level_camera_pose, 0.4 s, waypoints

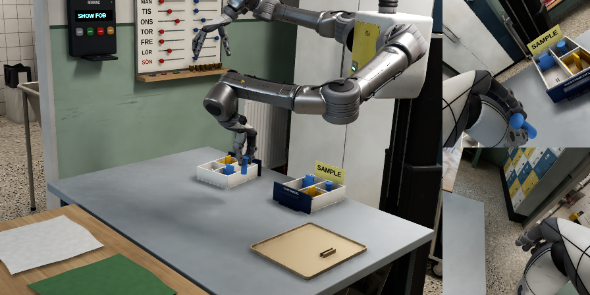R -24 267 2068, 0 100 0, -99 0 -15, 104, tips 9 -10 133, 25 112 135, 7 113 135, -11 113 131. L 88 539 1623, 1 100 1, -65 2 -76, 11, tips 16 -35 134, 26 -63 136, 7 -60 135, -11 -46 61. Base. Camera 676, 1 29 96, 100 -3 0
R494567767500600500401500485104t500500500i500500500m500500500r500500500 L522635656501600501435502424011t500500500i500500500m500500500r500500500 B500500500

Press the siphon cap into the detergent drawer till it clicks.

L505636688501600501435502424000t500490497i499507498m500503498r500501501
